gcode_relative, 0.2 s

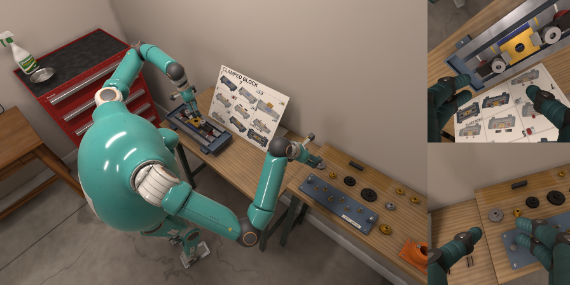R 563 -391 230, 69 -6 -72, -9 -100 0, 41, tips 0 -30 145, 12 29 146, -12 29 147. L 366 133 218, 20 -6 -98, 42 90 3, 69, tips 0 44 145, 12 -43 146, -12 -42 147. Base. Camera 5 -710 1066, 28 56 -78, 82 -56 -11

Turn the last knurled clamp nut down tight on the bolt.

M2
